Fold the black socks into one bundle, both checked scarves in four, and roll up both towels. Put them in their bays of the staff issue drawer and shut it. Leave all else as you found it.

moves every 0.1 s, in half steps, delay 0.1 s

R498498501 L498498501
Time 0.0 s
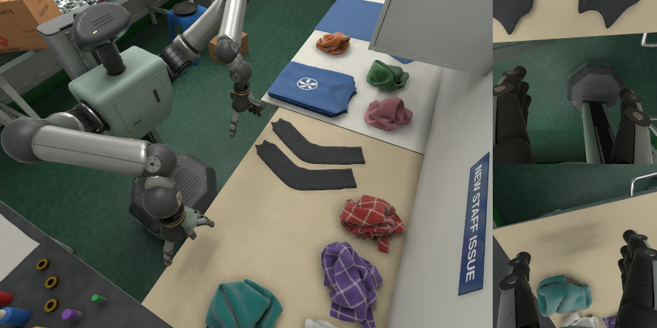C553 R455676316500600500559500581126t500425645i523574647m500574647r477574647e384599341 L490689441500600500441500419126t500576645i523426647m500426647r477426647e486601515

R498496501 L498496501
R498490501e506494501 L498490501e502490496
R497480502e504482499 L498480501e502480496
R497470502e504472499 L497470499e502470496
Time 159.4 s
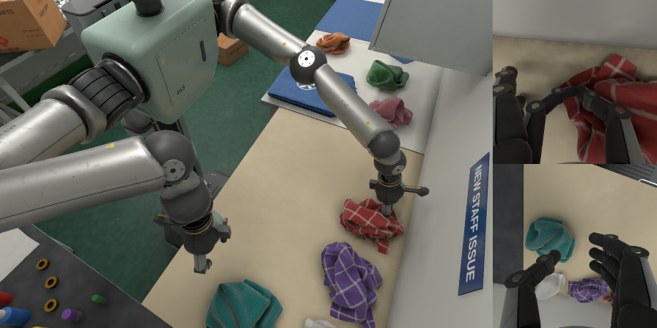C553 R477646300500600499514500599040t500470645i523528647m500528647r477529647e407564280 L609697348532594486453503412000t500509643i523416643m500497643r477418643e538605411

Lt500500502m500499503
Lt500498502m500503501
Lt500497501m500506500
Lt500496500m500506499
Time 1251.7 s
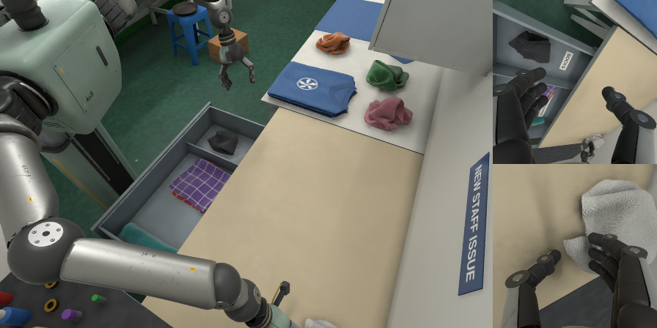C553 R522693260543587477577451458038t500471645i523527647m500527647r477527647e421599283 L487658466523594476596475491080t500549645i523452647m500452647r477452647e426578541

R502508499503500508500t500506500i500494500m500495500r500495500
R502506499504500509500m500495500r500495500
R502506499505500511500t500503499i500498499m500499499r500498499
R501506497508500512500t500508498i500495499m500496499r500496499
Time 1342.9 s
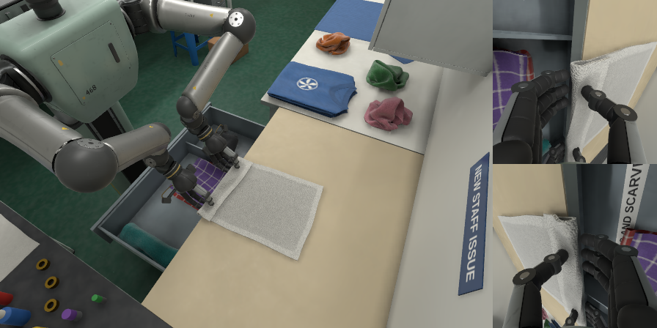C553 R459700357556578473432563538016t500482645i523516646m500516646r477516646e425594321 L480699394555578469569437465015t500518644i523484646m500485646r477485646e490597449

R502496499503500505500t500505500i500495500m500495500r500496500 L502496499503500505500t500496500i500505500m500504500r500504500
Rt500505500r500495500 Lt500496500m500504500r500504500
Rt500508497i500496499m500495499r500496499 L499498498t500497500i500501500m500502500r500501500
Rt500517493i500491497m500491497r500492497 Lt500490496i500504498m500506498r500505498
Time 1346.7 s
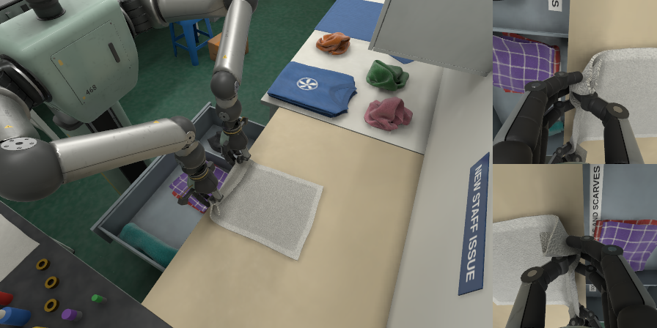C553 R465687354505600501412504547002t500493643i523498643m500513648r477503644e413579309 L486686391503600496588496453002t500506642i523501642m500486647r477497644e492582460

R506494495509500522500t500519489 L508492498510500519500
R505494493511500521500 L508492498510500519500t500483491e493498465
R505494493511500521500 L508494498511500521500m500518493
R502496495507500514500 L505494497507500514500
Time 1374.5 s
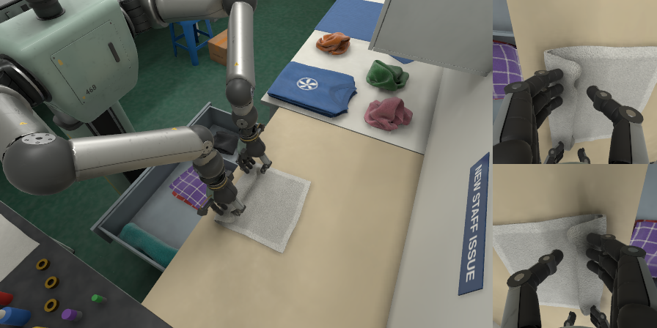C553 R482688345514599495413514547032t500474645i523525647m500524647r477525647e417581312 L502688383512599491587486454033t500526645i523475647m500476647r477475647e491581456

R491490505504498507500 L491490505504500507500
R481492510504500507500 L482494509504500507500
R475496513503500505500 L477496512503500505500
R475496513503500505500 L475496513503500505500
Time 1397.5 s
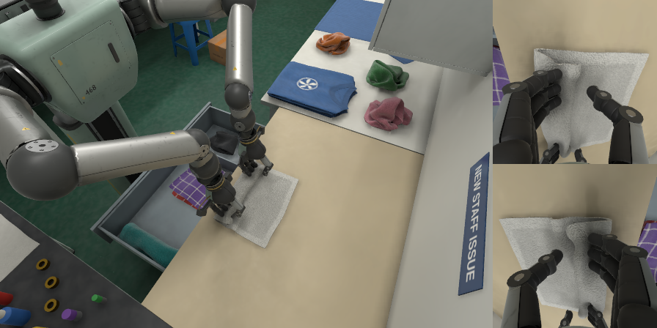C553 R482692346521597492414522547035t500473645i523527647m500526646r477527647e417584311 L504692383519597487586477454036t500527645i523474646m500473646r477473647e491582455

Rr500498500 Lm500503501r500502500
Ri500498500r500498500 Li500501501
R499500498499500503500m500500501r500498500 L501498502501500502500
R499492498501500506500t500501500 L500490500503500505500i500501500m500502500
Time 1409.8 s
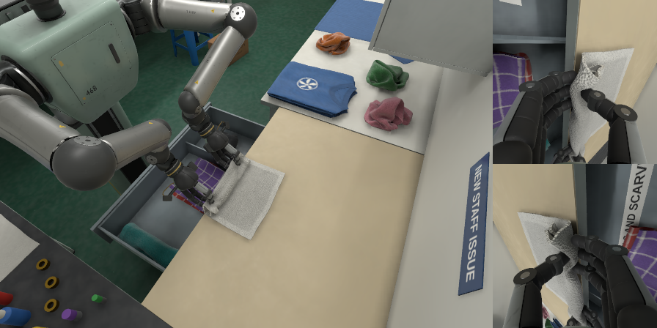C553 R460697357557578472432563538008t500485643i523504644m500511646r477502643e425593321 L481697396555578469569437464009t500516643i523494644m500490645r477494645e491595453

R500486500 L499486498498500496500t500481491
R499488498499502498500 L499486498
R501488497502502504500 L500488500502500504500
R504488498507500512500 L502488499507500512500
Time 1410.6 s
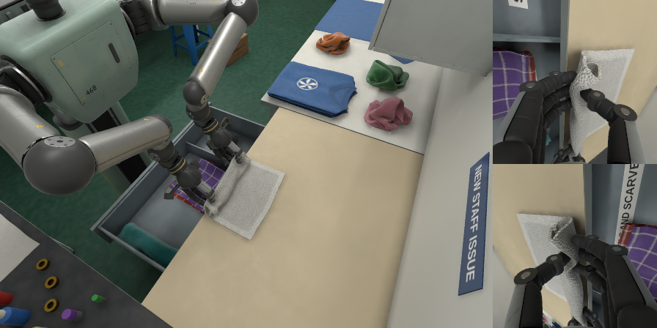C553 R462692356546586478425551542008t500486643i523504644m500512647r477502644e420586315 L483692395545586474576448461009t500516643i523494644m500489646r477493645e492589458

R506490495510500519500t500518491 L505490497511500521500e500480518
R504492495511500521500 L507490496510500519500
R504492495513500520500m500486494 L505492497510500519500
R504492495512500519500 L504494498509500522500t500482492i500508497
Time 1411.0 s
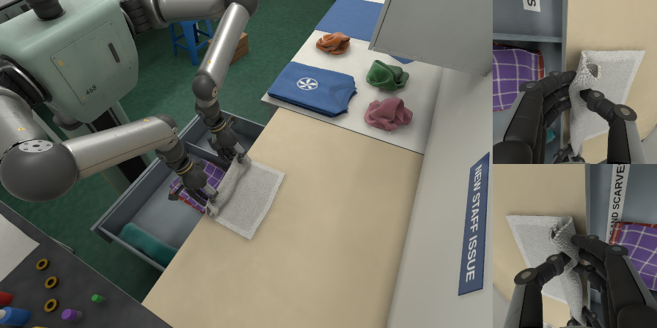C553 R463691356532594485418535545008t500487642i523504645m500512647r477502644e416583310 L484690394531593482583464457008t500515642i523494644m500489646r477493645e492584462

R504492495510500519500i500491496 L505492497509500522500
R504494495511500521500 L506492499510500519500r500510496
R506496495511500521500 L505494497510500519500t500482492m500513495
R504496495511500521500i500491496 L507494496511500521500
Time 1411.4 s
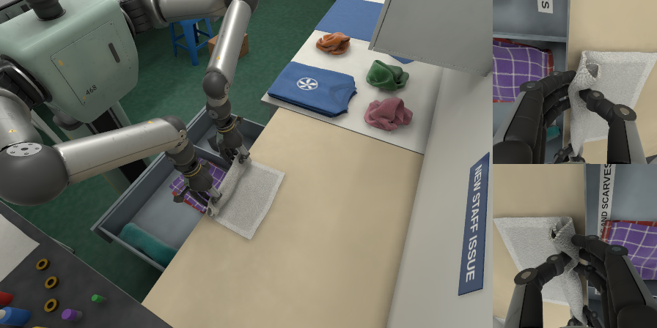C553 R465690355518598494414519547007t500487642i523505645m500512647r477502645e413582308 L485689393516598489587481454008t500514642i523494645m500488646r477492646e492583464

R503496496510500519500 L506496499511500521500r500511495
R504496495510500519500t500517492 L506496499510500519500i500509496r500512495
R504496495511500521500 L505496497510500519500
R504498495511500521500 L505496497511500521500
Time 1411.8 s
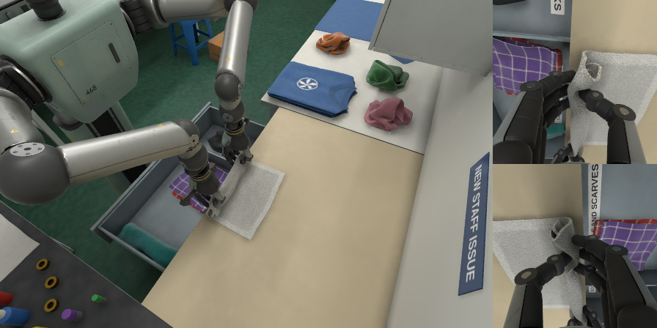C553 R466689354503600502412502547007t500488642i523505645m500512647r477503645e414582309 L486689393500600497588498453008t500513642i523493645m500488647r477492646e492583461

R504500495510500519500r500493496 L506498499513500520500m500514494
R504500495508500520500 L506498499512500519500
R501498497507500517500 L504498498507500514500t500483492
R499498498504500507500
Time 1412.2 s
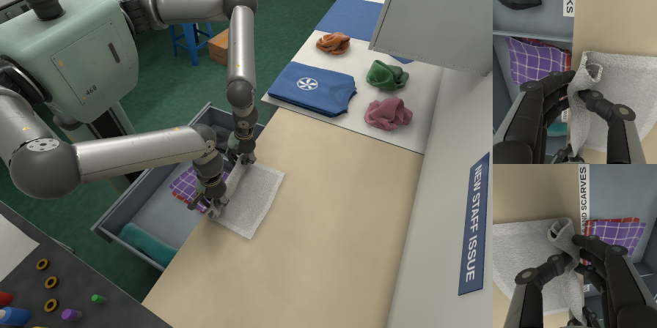C553 R467689354488599509413485546007t500488642i523505645m500513647r477503645e417584312 L488688392485599505587515453008t500513642i523493645m500488647r477492647e491584456

hold
Rm500484493
L499498503500500500500
R500500500503500505500 L501498502503500505500
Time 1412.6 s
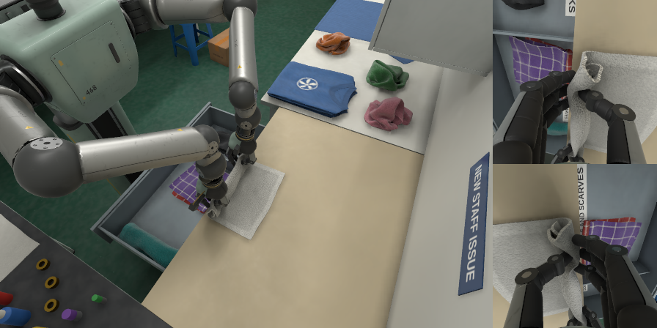C553 R467689354486598510413483546007t500488642i523505645m500513647r477503645e418584313 L488688392484599506587517453008t500513642i523493645m500488647r477492647e491585454

R504500498507500512500 L504500500507500512500
R506502495508500516500 L507500496508500516500
R506502495509500518500i500490495e529506541 L509502495508500516500
R506502495508500519500e530508545 L510502497509500518500e487508446
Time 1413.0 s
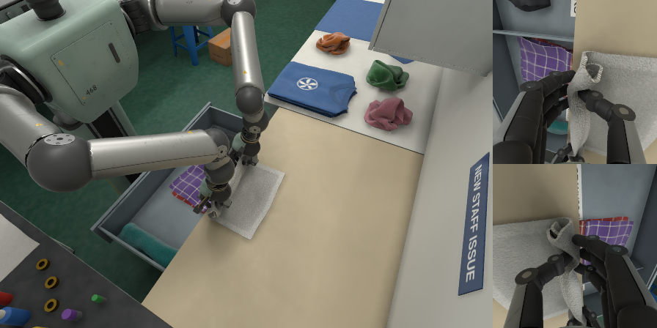C553 R468689353477596516415473545006t500489642i523505646m500513647r477503645e421586316 L489688391475596510585527454007t500513642i523493645m500488647r477492647e490586450

R506502495508500519500 L508500498509500518500e479504439
R506504495508500516500 L509500495509500513500e475504436
R508504494506500511500 L511504494507500510500e476506441
R510504493505500509500 L513502495505500509500
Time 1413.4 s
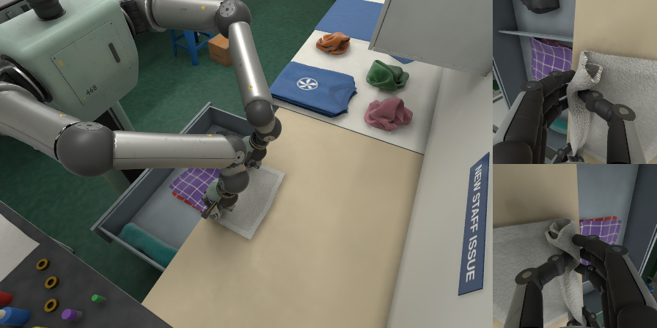C553 R470690352466591521419460542006t500489641i523505646m500513648r477503645e427588325 L491689390464592517581540456007t500512642i523493645m500487647r477492647e487587439

R510506493505500509500 L513502495505500509500
R511506494e520512546 L512506496
R510504493499500498500e510504524 L511504494499500498500
R508504494497500495500e504506512 L510504497498500496500
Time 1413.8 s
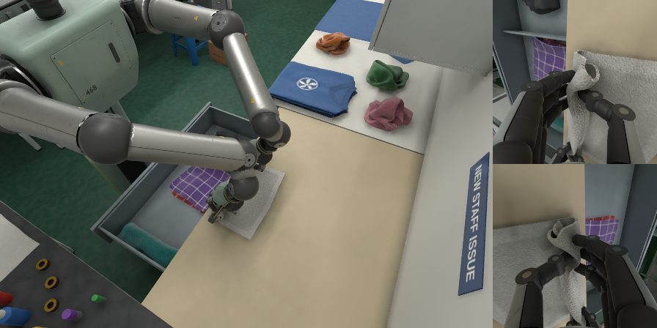C553 R474691350462589523421455541006t500489641i523505646m500513648r477503645e432590334 L494690388460589519579545457007t500512642i523493645m500487647r477492647e482589430

R506508495e506506511 L508506498497500495500
R504508495496500497500e504508512 L504508498
L503502501
hold
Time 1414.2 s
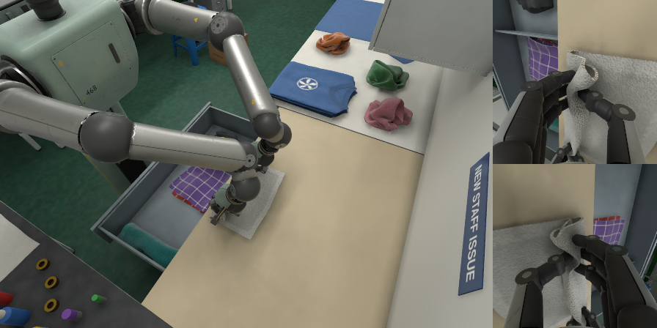C553 R476692350464591522419458542006t500489641i523505646m500513648r477503645e432591335 L496692387462591518580542456007t500512642i523493645m500487647r477492647e482590429

hold
hold
R494494501501500502500 L495492503501500502500
R490490503502500504500 L491488505502500504500
R488488504502500504500 L489488506502500504500
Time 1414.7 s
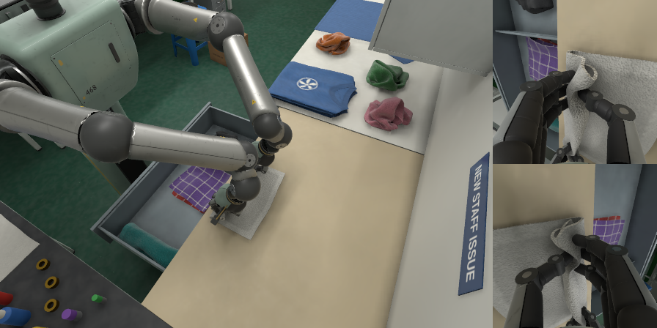C553 R476691350464591522419458541006t500489641i523505646m500513648r477503645e432590335 L496691388461591518579542456007t500512642i523493645m500487647r477492647e482590429

R487490505503500505500 L489490508502500504500
R485494506 L487494509502500504500
R482498509502500504500 L483498511503500505500
R481498508503500505500 L482498509503500505500
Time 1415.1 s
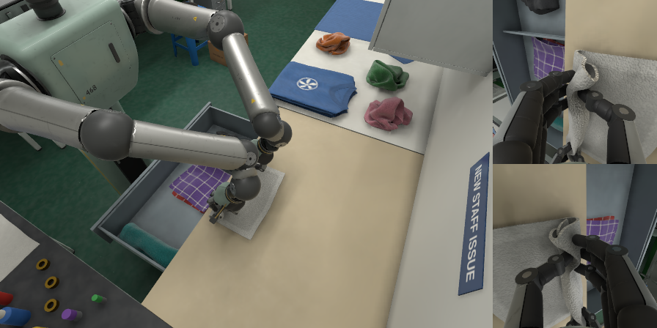C553 R474690350461589523421455541006t500489641i523505646m500513648r477503645e432590336 L495689388459589519578545457007t500512642i523493645m500487647r477492647e482589429

R483500507 L484498508502500504500
R488502507501500502500m500484493 L489500508
R490502503 L492504506
R492506502 L493506504
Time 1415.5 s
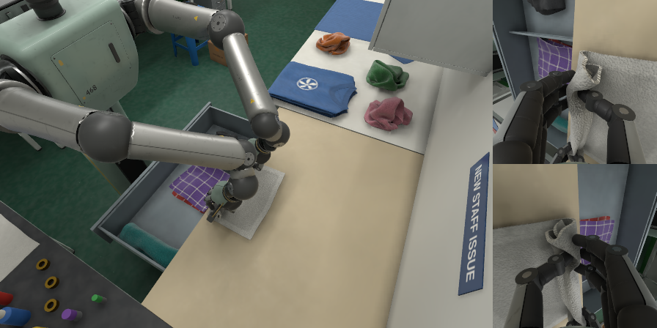C553 R471690352459588524422452540006t500489641i523505646m500513648r477503645e432590335 L492690390457588520577548457007t500512641i523493645m500487647r477492647e482589430

R494508501 L495508503
R496506500
hold
hold
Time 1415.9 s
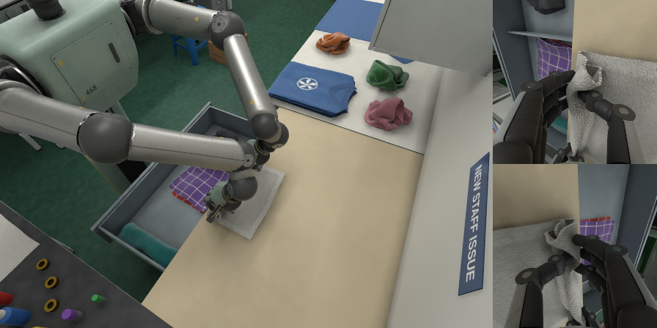C553 R471691352459588525422452540006t500489641i523505646m500513648r477503645e432591335 L491691390457588520577548457007t500512641i523493645m500487647r477492647e483590430

R499498498499500498500 L503496501
R504496495 L508494498499500498500
R508496494498502496500 L509494495498500496500
R509496495497502495500 L509496495497500495500
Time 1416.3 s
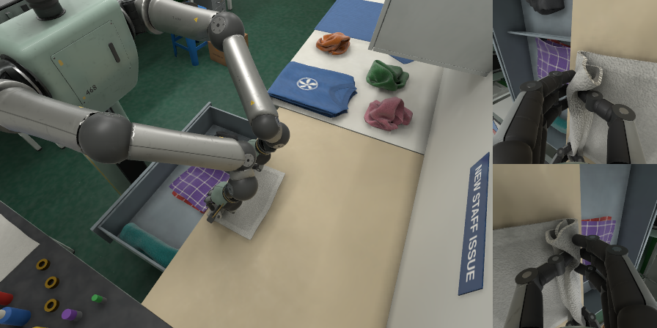C553 R472691352459588524421453540006t500489641i523505646m500513648r477503645e432591335 L492691390457588520577547457007t500512641i523493645m500487647r477492647e482590429

R508496494497500495500 L507498496497500495500
R506498495498500496500 L508498498
R506500495498500496500 L508500498498500496500
R504504495498500496500 L505502497497498495500
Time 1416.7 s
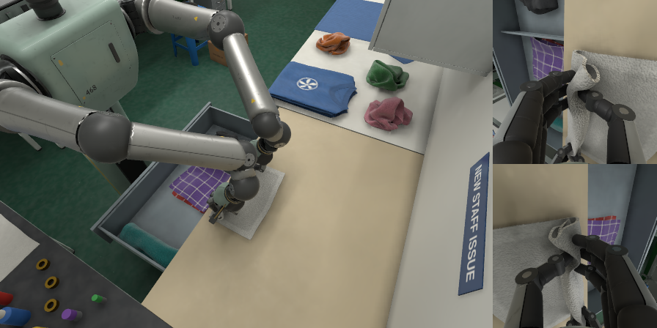C553 R474691350463590523420456541006t500489641i523505646m500513648r477503645e432590335 L495690388460590519578544456007t500512642i523493645m500487647r477492647e482590429

R504504495495500496500 L505504497497498495500
R503504496 L506504499498500496500
R502502499499500498500
hold
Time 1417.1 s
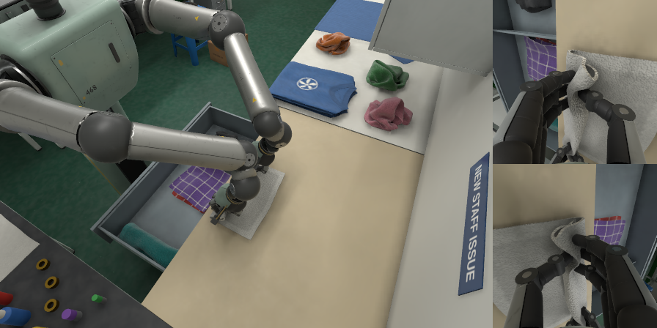C553 R476692349465591521419459542006t500489641i523505646m500513648r477503645e432590335 L497692387463591517580541456007t500512642i523493645m500487647r477492647e483590430

R496500500
hold
hold
R499500498 L501498502t500484493
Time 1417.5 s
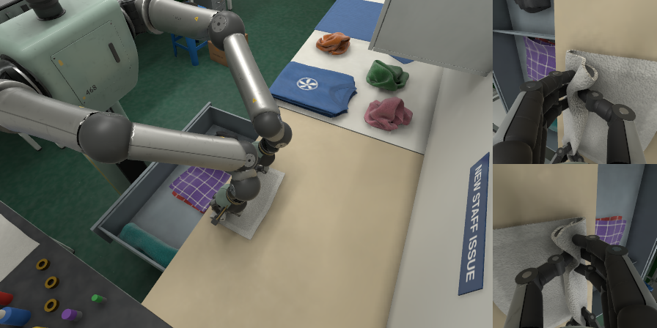C553 R476692349465591521419459542006t500489641i523505646m500513648r477503645e432590335 L497692387463591517580540456007t500512642i523493645m500487647r477492647e482590430

R501500497499502498500t500511496i500494497m500488495r500497498 L503500501499500498500t500488496i500506498m500511496r500508496
R503502496497502495500t500503501i500502500m500495498r500505501 L503500501499500494500t500496500i500499500m500504498r500500498
R503500496495500491500t500496503i500508501m500501499r500511502 L503500501495500491500t500503503i500493501m500499500r500494500
R501498497494500489500t500495503i500509501m500501499r500511502 L504500498494500489500t500504503i500493501m500498499r500495500
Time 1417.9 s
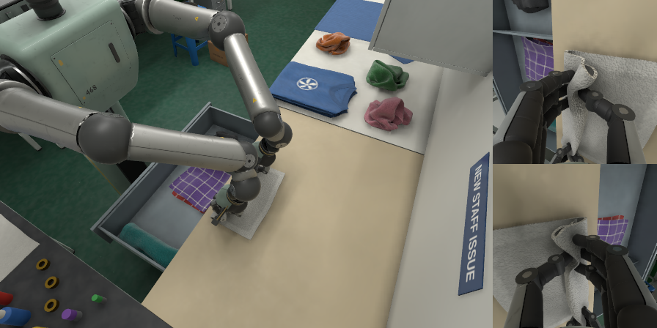C553 R477692349467592521418461543007t500489642i523507646m500514648r477505645e431590334 L498692387465592516581539456009t500513642i523492646m500487647r477490647e483590430

R502500499494500489500t500495502 L504498498494500489500t500504502i500494500r500496499
R502500499493500486500t500494502i500506500m500500499r500508501 L502498499493500488500t500503501i500495499m500499498r500497499
R502498499491500482500i500505500m500500498 L502498499492500484500i500498500
R504496498491500482500t500495501i500505500m500501499r500506500 L502498499491500482500t500503500i500498500m500498499r500498500
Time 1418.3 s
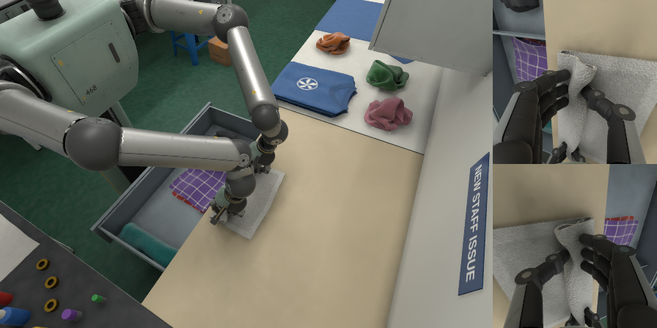C553 R478693348475595516415470544015t500483645i523515647m500516647r477515647e428588328 L499692386473595512584530454016t500518645i523484647m500484647r477484646e486588436

R502498499492500484500t500499500i500504500m500500499 L500498500491500482500t500503500m500498500
R504498498492502484500t500499499i500504500m500501499r500504500 L502498499492500484500i500499500m500497500r500498500
R504498498493502486500t500499499m500501499r500503500 L503498496493500486500i500498500
R504498498493500488500t500498499i500503500m500502499r500503500 L504498498493500488500i500498500r500498500
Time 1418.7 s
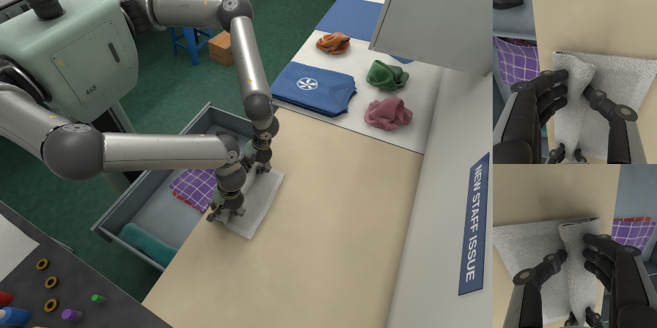C553 R479692347487599510413484546021t500480646i523520647m500519646r477521647e424585321 L500692386485599506587516453021t500521645i523482647m500482646r477482646e488585444

R504500498493500488500t500498500i500503500m500502500r500503500 L502498499492500489500i500498500m500499501
R504498498492500484500t500498500 L502498499491498487500t500501500i500498500m500499501r500498501
R502498499491500482500t500497500i500502500m500501500r500502500 L502498499491498482500r500499500
R502498499491500482500 L502498499491500482500t500502500i500498500m500498500r500498500
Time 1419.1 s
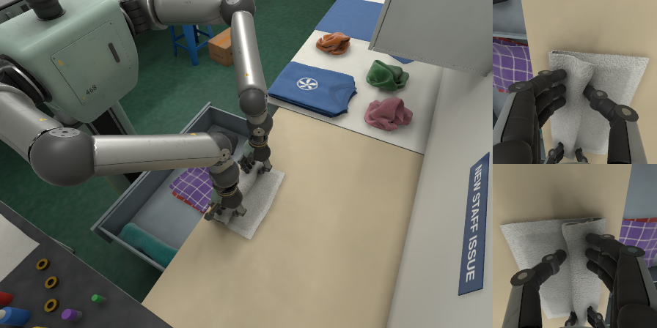C553 R481692347497600504412495547026t500479645i523524647m500523646r477524647e422584318 L501692385494600500588505453024t500521645i523479647m500480647r477480647e490584449

R502500499491500482500t500497500i500501500m500501500r500501499 L502500499492500484500m500499500r500500499
R504500498492500484500 L504500498492500484500t500503500i500497500m500497500r500498500
R505502497492502484500t500498500i500501500m500501500r500501500 L504500498492500484500t500501500i500499500m500499500r500499500
R504502495492502484500t500498500m500501500 L504500498493500486500t500503499i500497499m500497499r500497500
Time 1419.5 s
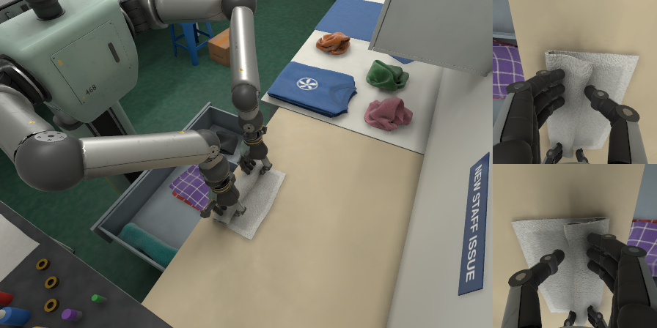C553 R481692346509600498412509547031t500476645i523526647m500524646r477526646e419582314 L502692384507600493588491453028t500523646i523477647m500478647r477478646e491583454

R503502496493500486500 L504500498493500488500m500497499r500497500
Rr500499500 L502500499495500491500m500497500r500497500
Ri500499500 Lt500501500
hold
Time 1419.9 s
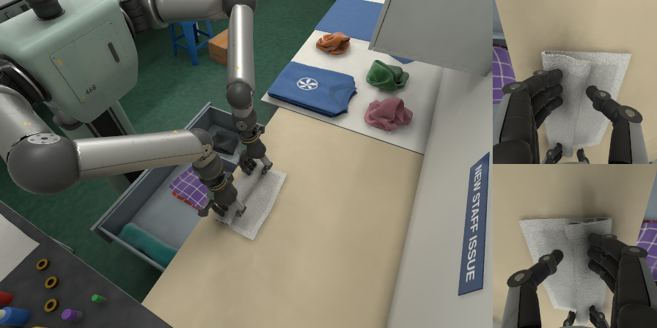C553 R482692346518598493413519546034t500474645i523526646m500526646r477527646e418582313 L503692384516598489587481454033t500526645i523474646m500475646r477475647e491583456

Ri500498500m500499501r500498501
R499502498 L498500501
R499496498501500502500 L498494501502500504500m500500501
R497490499502500504500r500498500 L496488502503500505500i500501501r500501500
R497488499503500505500m500499500 L496486502504500507500m500501500
